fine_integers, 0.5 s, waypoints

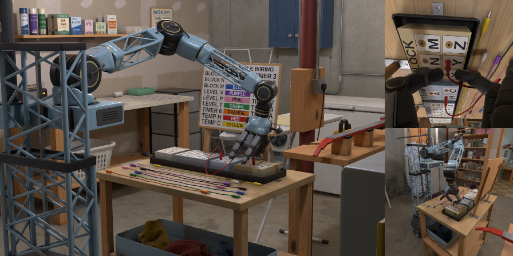R 687 -385 99, 3 20 -98, -99 13 0, 20, tips 0 -22 158, 30 120 161, 0 21 160, -30 121 160. Base. Camera -1436 -1426 607, 83 53 -16, 53 -85 -1
68727,-38492,9856,-19622,22465,1989,1965,0,-2222,15770,3034,11996,16127,0,2072,16020,-3034,12059,16042,0,0,0

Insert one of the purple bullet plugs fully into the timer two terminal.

65161,-39346,16263,-20221,22982,1217,2089,0,-2275,15758,3034,12496,15727,0,2116,16016,-3034,12515,15704,-4,0,14
